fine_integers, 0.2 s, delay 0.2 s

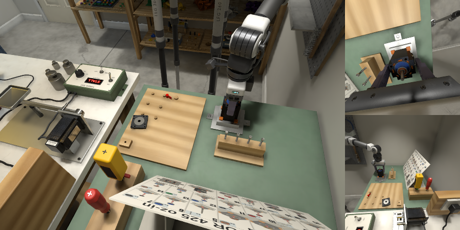R 619 279 92, 0 0 -100, -100 0 0, 66. Base. Camera 1103 255 612, -58 -23 -78, -29 96 -7
61930,27894,9190,-22247,22152,56,6603,0,0,0

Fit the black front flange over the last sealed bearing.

61933,27892,12714,-22254,22157,72,6603,-5,6,0
